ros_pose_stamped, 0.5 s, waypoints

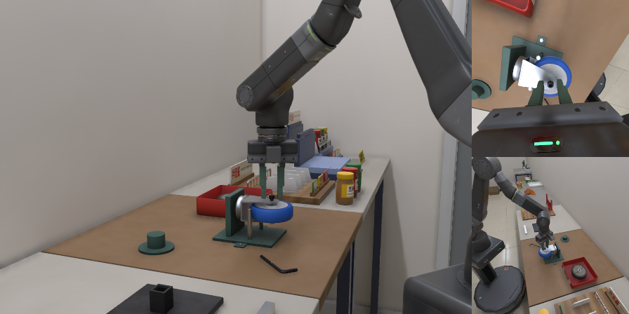R 551 147 111, 0 0 -100, -42 -91 0, 26. Base. Camera -367 689 375, 89 -43 -17, -44 -90 -1
pose: {position: {x: 0.5512, y: 0.1468, z: 0.1113}, orientation: {x: -0.976, y: 0.216, z: 0.001, w: 0.001}}
gripper: {position: 0.0259}
base: {forward: 0.0000, left: 0.0000, turn_left: 0.000}

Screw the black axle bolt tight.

pose: {position: {x: 0.5508, y: 0.1471, z: 0.1106}, orientation: {x: -0.976, y: 0.217, z: -0.003, w: 0.002}}
gripper: {position: 0.0089}
base: {forward: 0.0000, left: -0.0001, turn_left: 0.000}
